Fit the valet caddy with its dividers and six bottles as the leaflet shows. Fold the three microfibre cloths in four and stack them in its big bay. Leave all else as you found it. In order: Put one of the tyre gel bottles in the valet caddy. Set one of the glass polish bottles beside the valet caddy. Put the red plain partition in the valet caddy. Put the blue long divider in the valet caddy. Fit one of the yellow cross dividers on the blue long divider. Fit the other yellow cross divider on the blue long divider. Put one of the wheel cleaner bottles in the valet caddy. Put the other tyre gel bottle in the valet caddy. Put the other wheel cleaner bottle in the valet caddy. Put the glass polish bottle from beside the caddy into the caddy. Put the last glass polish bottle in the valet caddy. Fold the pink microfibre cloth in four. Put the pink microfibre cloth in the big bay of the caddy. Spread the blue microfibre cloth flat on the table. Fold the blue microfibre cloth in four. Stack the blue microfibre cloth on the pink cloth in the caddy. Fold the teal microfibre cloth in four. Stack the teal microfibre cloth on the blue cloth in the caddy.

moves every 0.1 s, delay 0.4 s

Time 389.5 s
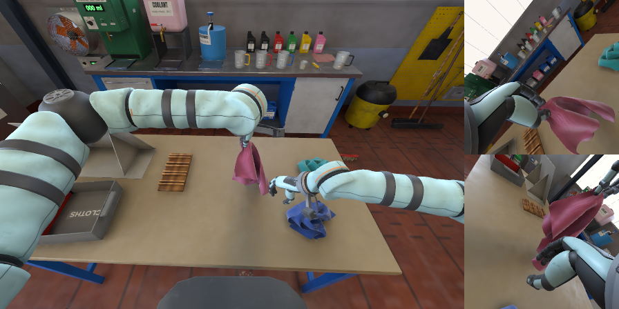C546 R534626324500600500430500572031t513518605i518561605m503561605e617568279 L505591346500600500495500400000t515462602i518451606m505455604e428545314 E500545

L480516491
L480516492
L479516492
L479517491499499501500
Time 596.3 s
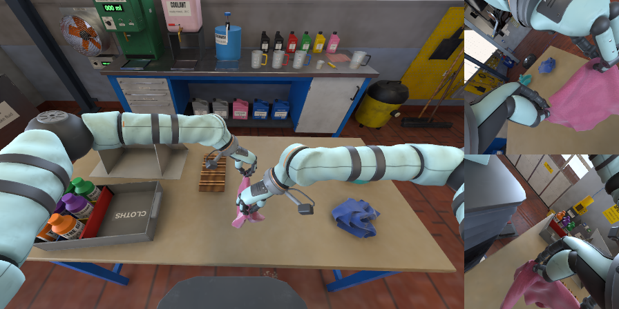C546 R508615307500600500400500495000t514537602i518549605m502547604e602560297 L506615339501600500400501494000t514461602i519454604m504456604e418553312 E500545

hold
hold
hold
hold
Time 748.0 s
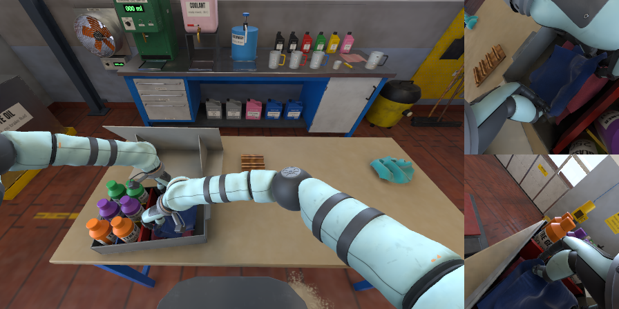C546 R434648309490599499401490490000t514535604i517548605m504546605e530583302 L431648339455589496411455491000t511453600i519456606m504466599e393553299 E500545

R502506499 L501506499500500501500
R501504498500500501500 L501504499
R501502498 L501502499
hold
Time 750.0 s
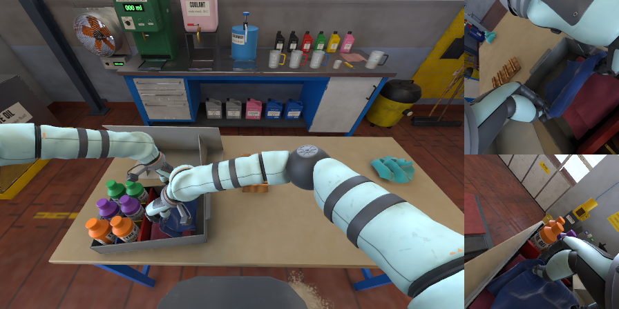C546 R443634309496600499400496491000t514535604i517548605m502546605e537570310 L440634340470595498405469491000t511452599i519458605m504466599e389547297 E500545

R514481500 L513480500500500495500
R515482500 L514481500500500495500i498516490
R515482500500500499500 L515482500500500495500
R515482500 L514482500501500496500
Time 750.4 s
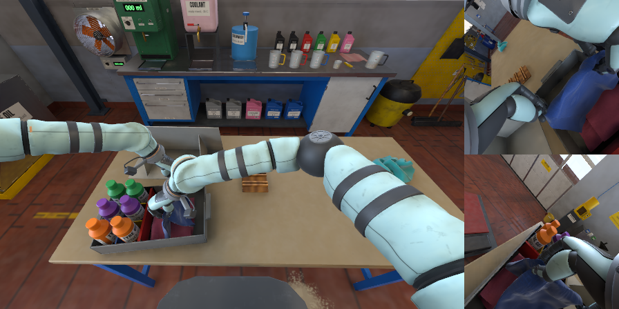C546 R448627310499600500400499491000t514534604i517548605m502546605e541564312 L445627341477597499403477491000t511449598i517465602m504466599e388545295 E500545

R515483500 L514482500501500496500
R515483500e508496501 L515482500500500496500e504493503
R515482500e514486501 L515482500500500496500
R517483500i499476487e515482501 L515483500500500496500
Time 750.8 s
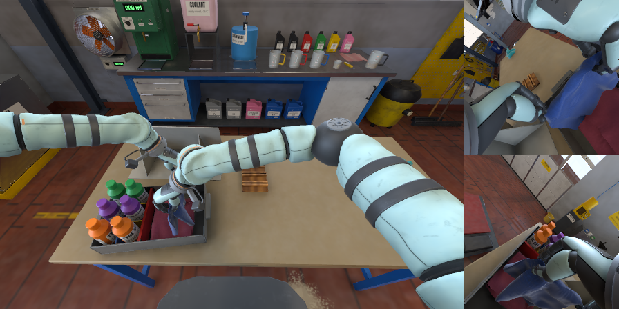C546 R453619310500600500400500491000t514534604i517548605m502546605e547558314 L451619341485599499402485491000t511449598i517465602m504466599e388543295 E500545

R518486500 L517486500500500496500
R519487500 L519487501501500497500
R520490500 L520490501501500498500
R521493501 L521493500500500498500
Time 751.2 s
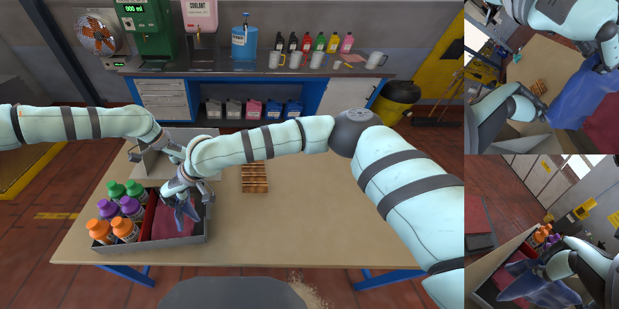C546 R461612311500600500400500491000t514534604i517548605m502546605e555552315 L458612342491600499401491491000t511449598i517465603m504466599e389540296 E500545

R522496501 L522496501500500498500
R523498500 L523497501
R523498500 L523497501500500499500
R522498500 L522497501500500498500
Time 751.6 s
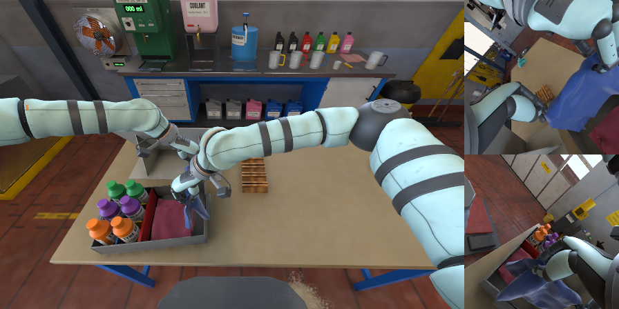C546 R468608312500600500400500491000t514534604i518548605m502546605e562549315 L465608343495600500401495491000t511449598i517465603m504466599e392540298 E500545

R522498501 L522498501
R522498501 L521498500501500499500e515499510
R522500500 L521500500501500499500e516498509
R521503500 L521503501
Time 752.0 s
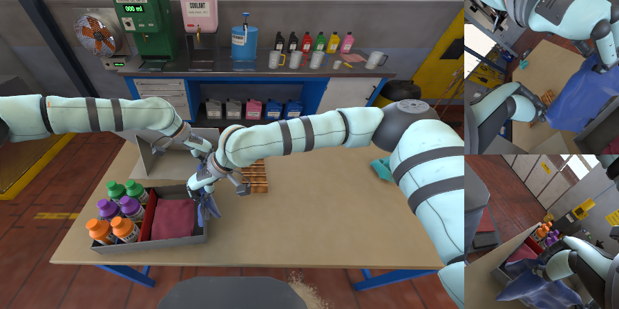C546 R478608313500600500400500491000t514534604i518548605m502546605e571548313 L475608344497600500400497491000t511449598i517465603m504466599e397540302 E500545

R518508500 L518508501500500499500
R515513500 L515512500
R511514500 L511514500
R507513499 L507513499
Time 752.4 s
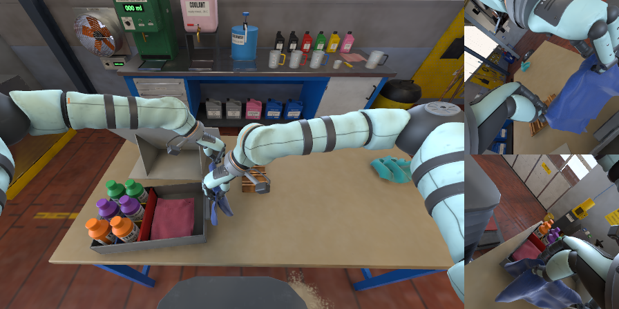C546 R488608314500600500400500491000t514534604i518548605m502546605e582548310 L485608344499600500400499491000t511449598i517465603m504466599e405539306 E500545

R505511499 L505510499
R504508499 L504507499
L502503499
hold
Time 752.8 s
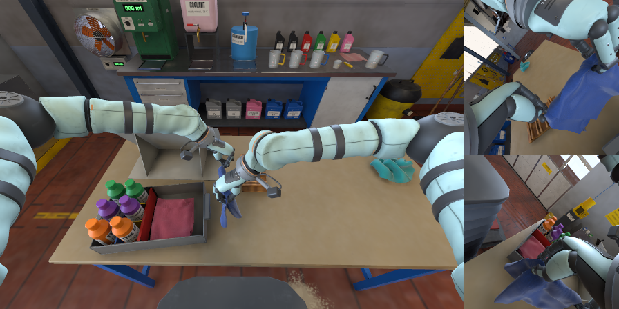C546 R494614314500600500400500491000t514534604i518548605m502546605e586553308 L490614345499600500400499491000t511449598i517465603m504466599e410544309 E500545

R500499498
hold
hold
hold
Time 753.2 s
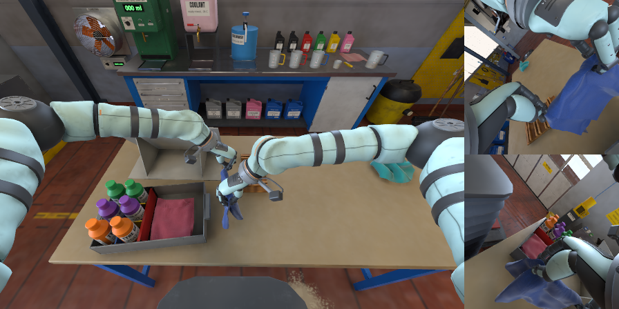C546 R495616314500600500400500491000t514534604i518548605m502546605e587554307 L492616345499600500400499491000t511449598i517465603m504466599e411545309 E500545

hold
hold
hold
hold
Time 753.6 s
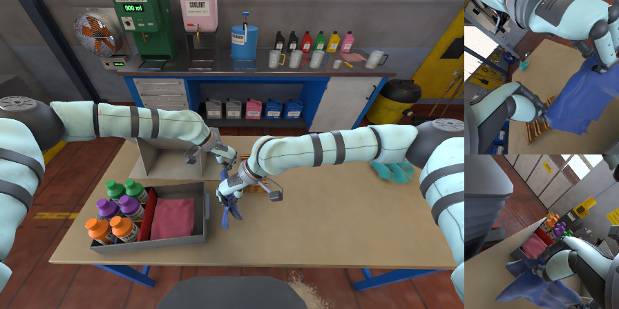C546 R495617314500600500400500491000t514534604i518548605m502546605e587554307 L492616345499600500400499491000t511449598i517465603m504466599e411545309 E500545

hold
hold
hold
hold
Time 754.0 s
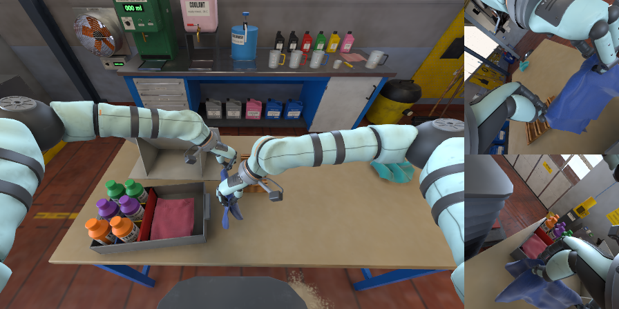C546 R495617314500600500400500491000t514534604i518548605m502546605e587554307 L492616345499600500400499491000t511449598i517465603m504466599e411545309 E500545

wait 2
B500496500
B500489500
B500479500
B500470500
B500461499
B500454499
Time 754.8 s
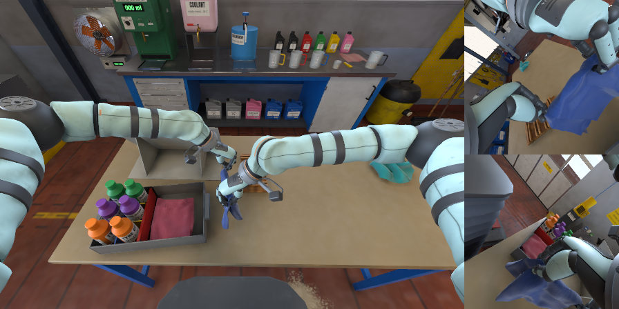C546 R495617314500600500400500491000t514534604i518548605m502546605e588554307 L492616345500600500400500491000t511449598i517465603m504466599e412545309 E500545

B500447499
L500499499 B500442500
B500438500
B500435499
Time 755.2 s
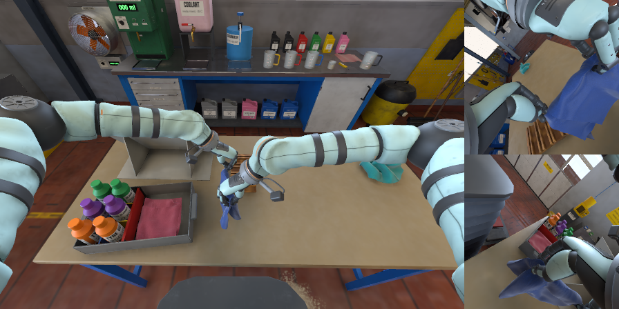C546 R496617314500600500400500491000t514534604i518548605m502546605e589554307 L493616345500600500400500491000t511449598i517465603m504466599e412545310 E500545

B500433499
B500433499
B500434499
B500436499
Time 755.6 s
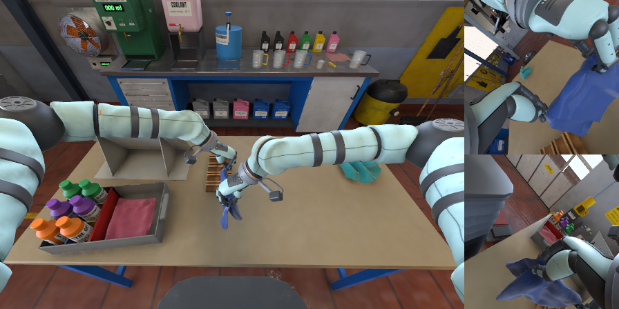C546 R495617314500600500400500491000t514534604i518548605m502546605e584554307 L492616345500600500400500491000t511449598i517465603m504466599e408545309 E500545

B499440499
B499446499
B500452500
B500459500
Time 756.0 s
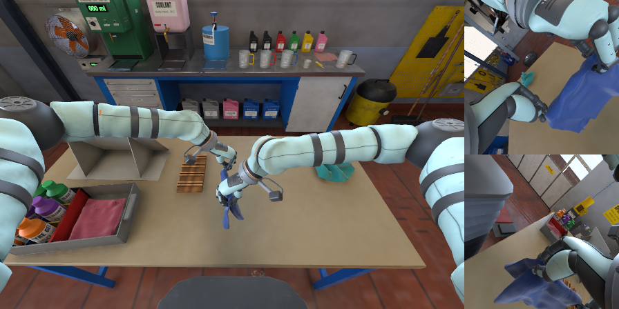C546 R494616314500600500400500491000t514534604i518548605m502546605e583554307 L491616345499600500400499491000t511449598i517465603m504466599e407545309 E500545

B500467500
B500476499
B500485499
hold
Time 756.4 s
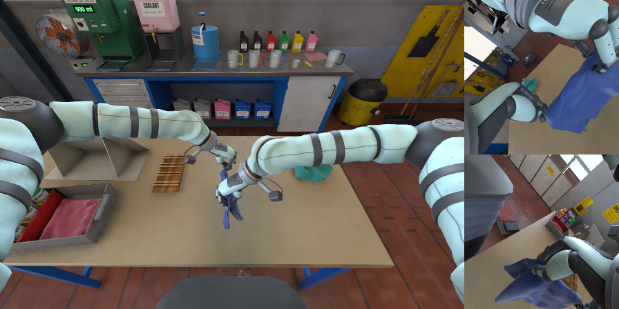C546 R494616314500600500400500491000t514534604i518548605m502546605e583554308 L491616345499600500400499491000t511449598i517465603m504466599e407545310 E500545

hold
hold
hold
hold
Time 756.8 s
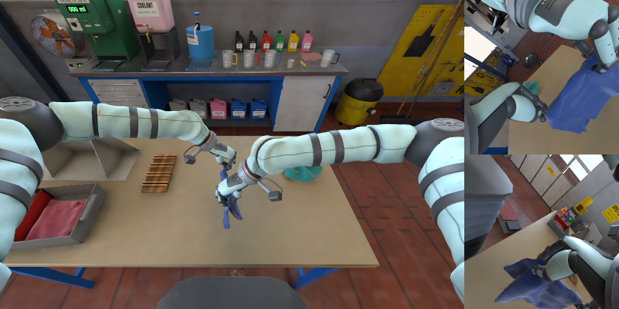C546 R494616314500600500400500491000t514534604i518548605m502546605e585554308 L491616345499600500400499491000t511449598i517465603m504466599e408546309 E500545

hold
hold
hold
hold
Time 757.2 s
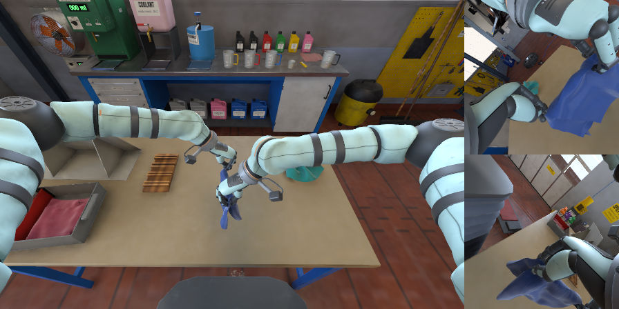C546 R495616314500600500400500491000t514534604i518548605m502546605e588554307 L492616345500600500400500491000t511449598i517465603m504466599e412545309 E500545

hold
hold
hold
hold
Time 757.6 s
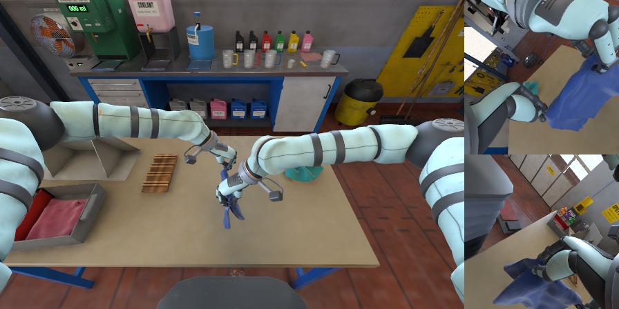C546 R495616314500600500400500491000t514534604i518548605m502546605e587554307 L492616345499600500400499491000t511449598i517465603m504466599e411545309 E500545

hold
hold
hold
hold
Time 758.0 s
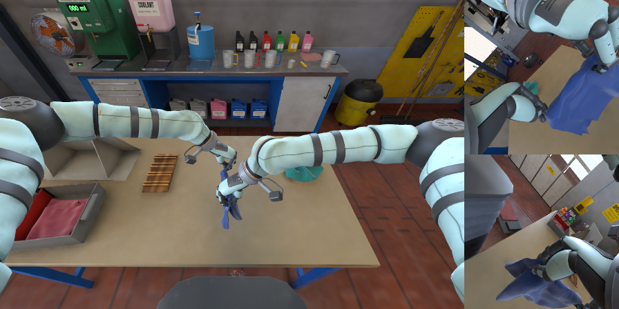C546 R495617314500600500400500491000t514534604i518548605m502546605e587554307 L492616345499600500400499491000t511449598i517465603m504466599e411545309 E500545

hold
hold
hold
hold
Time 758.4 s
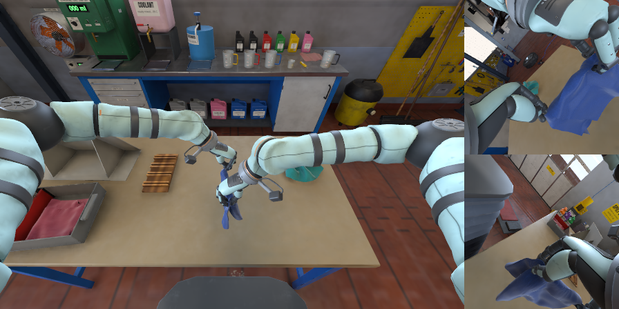C546 R495616314500600500400500491000t514534604i518547605m502546605e587554307 L492616345499600500400499491000t511449598i517465603m504466599e411545309 E500545

hold
hold
hold
hold
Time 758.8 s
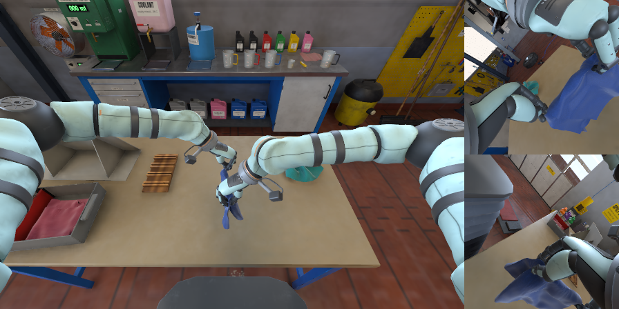C546 R495617314500600500400500491000t514534604i518547605m502546605e587554307 L492616345499600500400499491000t511449598i517465603m504466599e411545309 E500545

hold
hold
hold
hold
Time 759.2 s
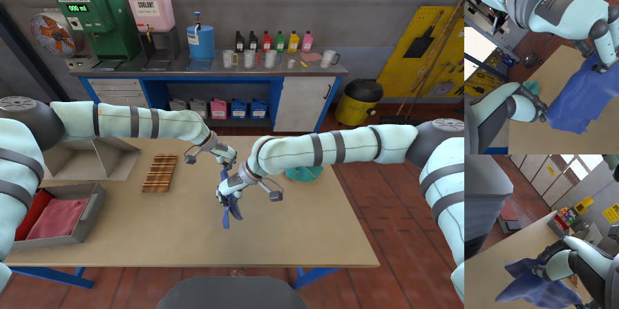C546 R495617314500600500400500491000t514534604i518547605m502546605e587554307 L492616345499600500400499491000t511449598i517465603m504466599e411545309 E500545

hold
R496501499 L496501499
R492504498 L492504498500501500500
R488506498500501500500 L489506498
